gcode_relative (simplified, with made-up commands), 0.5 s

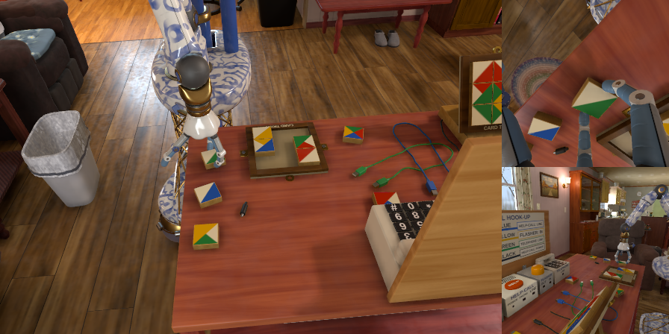R 442 53 810, -1 0 -100, -27 96 0, 108, tips 0 -112 126, 34 18 148, -32 16 148. Base. Camera 1139 129 1426, -72 4 -69, 10 99 -4

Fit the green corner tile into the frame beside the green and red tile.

G91 G1 X-11.0 Y29.2 Z43.0 A0.1 B-0.1 C-11.4 S93.5
